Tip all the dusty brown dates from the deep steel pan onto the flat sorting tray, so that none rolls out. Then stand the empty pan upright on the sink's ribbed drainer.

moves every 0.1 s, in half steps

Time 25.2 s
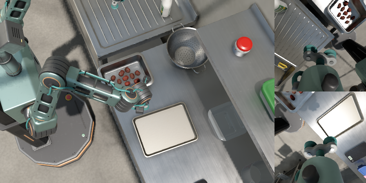C571 R514834344502600503600498495040e440760352 L489816460504600500440502420040e406763447

hold
R500494500 L500494500
R500482500e500482500 L500482500e500482500
R500466500e501464502 L500466500e500464500
R499452498e500454500 L498452501e500454500
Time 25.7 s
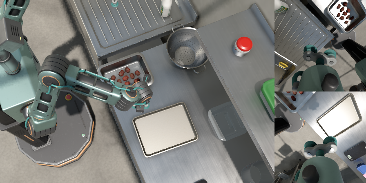C571 R514830344502600503600498495040e440757351 L490812460504600500440502420040e406760447

R497446499e497454495 L497446499e500456500
R500450500e497456495 L500450500e500458500
R500458500e500458500 L500458500e500458500
R500462500e501460502 L500462500e500458500
R500464500e501460502 L500464500e500458500
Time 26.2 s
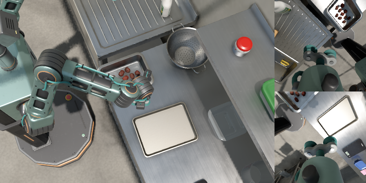C571 R514816344502600503600498495040e439745351 L489799460503600500440502420040e406748447

R500472500e503464505 L500472500e501462502
hold
hold
hold
hold
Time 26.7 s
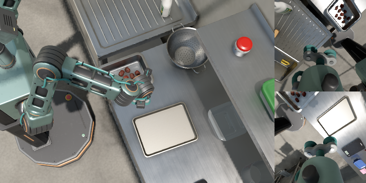C571 R514814344502600503600498495040e440741352 L490797460503600500440502420040e406744447

hold
R490518513518496496500
R481538530540490492500
R476554541555488490500
R473562547563486487500
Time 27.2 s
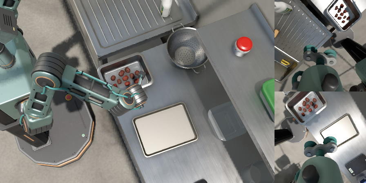C571 R510823351507594533600492501040e440739345 L489796460504600500440502420040e406744447

R469566552567486487500
R466566556569488486500
R462564561570488485500e586532414
R460564565570490485500
R453566569570492485500
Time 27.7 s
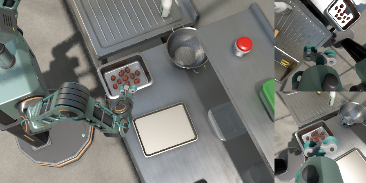C571 R502838365512561579598478502040e458745323 L489796460504600500440502420040e406744447

R449566569570494485500
R446560564564498486500e638662389
R445556560556502489500e616694379
R444548551551504487500e587714393
R444542539545508486500e563716438
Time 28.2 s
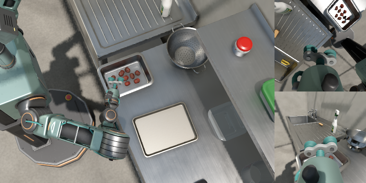C571 R487854383517504598593467485040e490788296 L490797459504600500440502420040e406743447

R446538534539512488500
R443538530536516490500e528698518 Le500500500
R445536525531520493500e503696517
R445534517527522495500e476692503
R445532513522524498500e449688489
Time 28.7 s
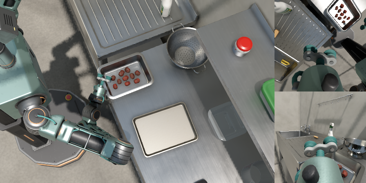C571 R473864390533476591586468460040e494840296 L490797460503600500440502420040e406744447

R448532506518528503500e424680483
R449532505514530508500e403672487
R454534502509534515500e378662488
R457540498506540522500e350656493
R461548494502544529500e324642500
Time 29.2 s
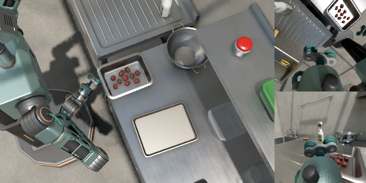C571 R461873391563474573571483432040e466885294 L490796460503600500440502420040e406743447

R467558488495546538500e300622508
R476568484490548544500e290594517
R485574488486544546500e304564529
R494572490486536546500e333536537
R500562493489528540500e368518537
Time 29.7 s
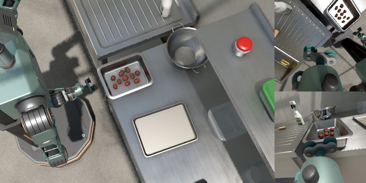C571 R457891388589511544544499410040e416907300 L489796460504600500440502420040e406743447

R504548495492522529500e403508534
R504524495495512515500e452502520
R502506499e485500507
R500500500e498500501
hold
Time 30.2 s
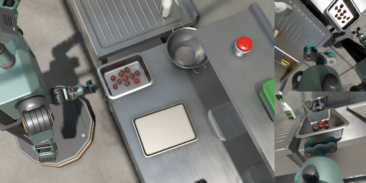C571 R458896387591521537538500407040e404908304 L489796460504600500440502420040e406743447

R508504502502500499460e503500493
R526518505506498494500e506496480
R542528507508498490500e508496474
R545528512507498489500e512498485
R543522516506498487500e524500497
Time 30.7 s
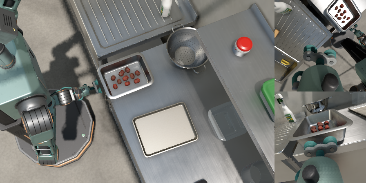C571 R466901389592512538538502408000e405907301 L489796460504600500440502420040e406743447

R538514516504500488500
R532506513504500491500
R526502512
R521500508501500497500
R518500506502500499500
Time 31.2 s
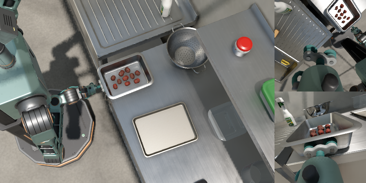C571 R474902393592505538538501408000e412908303 L489796460504600500440502420040e406743447

R513498506
hold
R501498502
hold
hold
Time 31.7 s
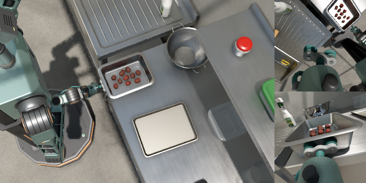C571 R475902393592505539539502408000e413908303 L489796460504600500440502420040e406743447

hold
R500498500
hold
R500496500
hold
hold
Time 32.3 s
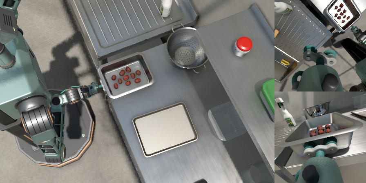C571 R475902393592506539539502408000e413908303 L489796460504600500440502420040e406743447

hold
R498494501502500496500
R498490501504500491500
R500480500506500487500
R500472500506500487500
R502466499506500487500
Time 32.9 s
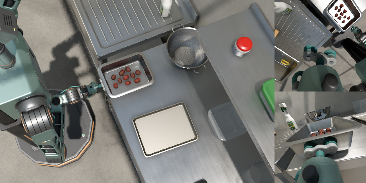C571 R475899393592499539539502408000e414908303 L489796460504600500440502420040e406743447

R503462498506500487500e502500496
R506466494504500488500
R505472492504500491500
R504482495
hold
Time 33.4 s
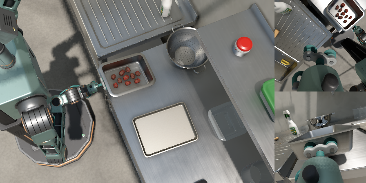C571 R476891392592493539539502408000e416908302 L489796460504600500440502420040e406743447

R500496500503500493500
hold
R500498500503500493500
hold
hold
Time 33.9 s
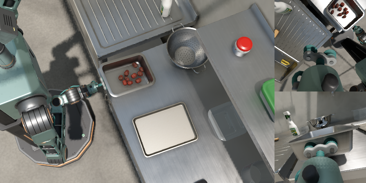C571 R476891392592492539539502408000e416908302 L489796460504600500440502420040e406744447

R509494485504500488500
R520488467505500481500
R532484450501502476500
R541480437499502472500
R547478431495500473500e542464427
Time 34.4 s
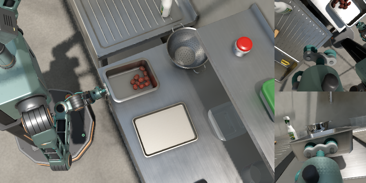C571 R482889382590480539539497408000e423904291 L489796460504600500440502420040e406744447

R549476427487500475500
R549476423481502477500
R551476422479504478500
R554476420475502478500e543426417
R556476419473502479500e541418418
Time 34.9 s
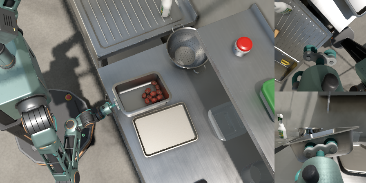C571 R495883362586475543537472411000e435888269 L490796460504600500440502420040e406743447

R553480418471504480500e542410423
R552482421469504479500e538408432
R552484424469502479500e542400442
R551486426469502479500
R549490430467504480500
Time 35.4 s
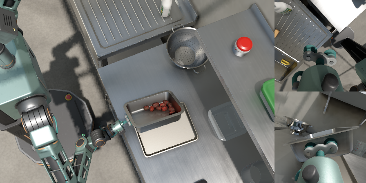C571 R509879340585479549530442424000e446861252 L490796460504600500440502420040e406743447

R546492434467504480500
R546496437468504482500
R545500439468504482500
R542502442466504483500
R541504444466502483500
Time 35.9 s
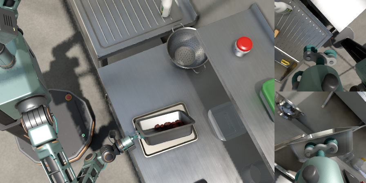C571 R521880323585486551519418446000e450843246 L490796460504600500440502420040e406743447

R539506448468502482500
R536508452469504484500
R531508460473504486500
R525506468478502488500
R515504482488500491500
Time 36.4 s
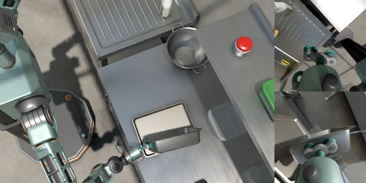C571 R530882311586492551509405469000e451836245 L489796460504600500440502420040e406743447

hold
hold
hold
R498504501488498488500
R494508501479494480500
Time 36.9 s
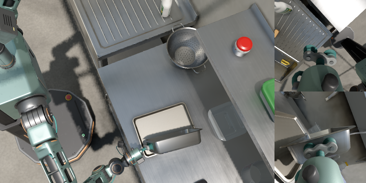C571 R530883311585491552506404473000e451836245 L489796460504600500440502420040e406743447

R494510499475492475500
R495512496475492475500
R499506494477494479500
R500502496481496484500
R499498498481496488500
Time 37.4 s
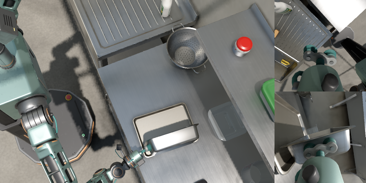C571 R529885309580489559491401494000e451838245 L490796459503600500440502420040e406743447

R498496501479498489500
R498496501479498489500
R500496500479498489500
R498496501480498491500
R498498504482498490500
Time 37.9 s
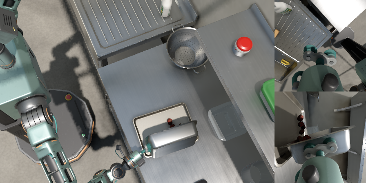C571 R529885309579495561484402513000e451833245 L490796459504600500440502420040e406743447

R497498507481498488500
R498494508478498488500
R494490513475498487500
R493486516474498485500
R493484519475496487500
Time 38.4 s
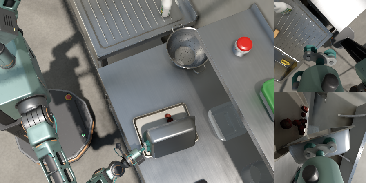C571 R528884312580502560477409534000e451829244 L490796459503600500440502420040e406743447

R494484518477496489500
R496490512485496491500
hold
hold
hold
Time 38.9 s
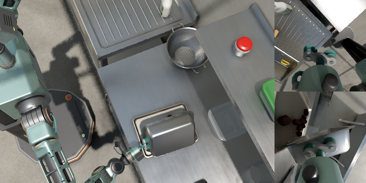C571 R527883314579506561473414544000e451826244 L490796460503600500440502420040e406743447

hold
hold
hold
R498480504513498502500
R495464508528496507500
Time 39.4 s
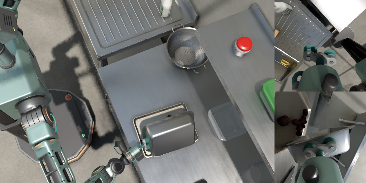C571 R527881314579506561475412541000e451825244 L490796460503600500440502420040e406743447

R491452512537496510500
R488452519541496513500
R482458535545496512500
R475470551546496514500
R468480562547494516500
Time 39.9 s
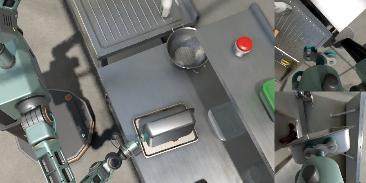C571 R524872320579495562487401509000e451825244 L489796460504600500440502420040e406743447

R465486569547494516500
R462494575547494516500
R459498579547494516500e504594521
R459496582547494516500
R455494584547496516500
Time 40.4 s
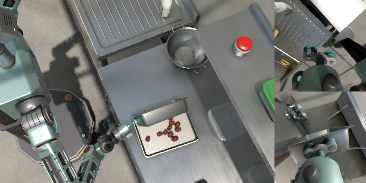C571 R513870341579484559509408463000e453845248 L490796460503600500440502420040e406743447

R456490588547494516500
R454494594545494517500
R453496599547494518500e490626579
R451498603547492518500e479628595
R449502611545492519500
